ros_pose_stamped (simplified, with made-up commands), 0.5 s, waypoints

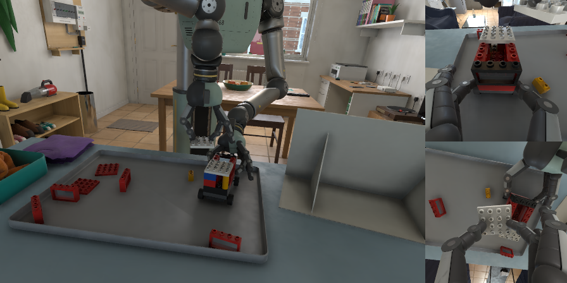R 440 -300 165, 0 0 -100, 44 90 -1, 35, tips 0 -26 145, 23 81 144, 0 26 147, -23 78 145. L 452 -222 48, 62 -65 -43, -74 -67 -7, 58, tips 0 39 145, 23 -77 145, 0 -36 147, -23 -78 145. Base. Camera 984 -638 410, -76 52 -38, 54 84 6
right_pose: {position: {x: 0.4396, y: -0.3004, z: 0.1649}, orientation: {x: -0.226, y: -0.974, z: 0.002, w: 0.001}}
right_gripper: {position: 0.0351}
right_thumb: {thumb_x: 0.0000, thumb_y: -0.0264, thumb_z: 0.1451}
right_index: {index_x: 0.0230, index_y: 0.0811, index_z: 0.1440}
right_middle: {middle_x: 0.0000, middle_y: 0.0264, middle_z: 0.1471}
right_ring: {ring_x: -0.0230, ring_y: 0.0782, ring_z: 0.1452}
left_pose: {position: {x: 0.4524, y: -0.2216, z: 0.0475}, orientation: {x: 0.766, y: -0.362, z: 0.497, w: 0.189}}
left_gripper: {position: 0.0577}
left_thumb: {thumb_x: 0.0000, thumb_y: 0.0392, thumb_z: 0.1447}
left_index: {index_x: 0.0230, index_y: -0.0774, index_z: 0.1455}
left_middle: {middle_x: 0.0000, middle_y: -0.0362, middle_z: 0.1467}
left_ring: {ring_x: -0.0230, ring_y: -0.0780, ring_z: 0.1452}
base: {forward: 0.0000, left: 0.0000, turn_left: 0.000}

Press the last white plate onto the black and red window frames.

right_pose: {position: {x: 0.4631, y: -0.2403, z: 0.1426}, orientation: {x: -0.389, y: -0.921, z: 0.004, w: 0.002}}
right_gripper: {position: 0.0216}
right_thumb: {thumb_x: 0.0000, thumb_y: -0.0133, thumb_z: 0.1411}
right_index: {index_x: 0.0230, index_y: 0.0807, index_z: 0.1442}
right_middle: {middle_x: 0.0000, middle_y: 0.0048, middle_z: 0.1402}
right_ring: {ring_x: -0.0230, ring_y: 0.0780, ring_z: 0.1453}
left_pose: {position: {x: 0.4526, y: -0.2218, z: 0.0469}, orientation: {x: 0.766, y: -0.363, z: 0.496, w: 0.187}}
left_gripper: {position: 0.0430}
left_thumb: {thumb_x: 0.0000, thumb_y: 0.0209, thumb_z: 0.1414}
left_index: {index_x: 0.0230, index_y: -0.0781, index_z: 0.1449}
left_middle: {middle_x: 0.0000, middle_y: -0.0075, middle_z: 0.1397}
left_ring: {ring_x: -0.0230, ring_y: -0.0782, ring_z: 0.1449}
base: {forward: -0.0002, left: 0.0001, turn_left: 0.000}
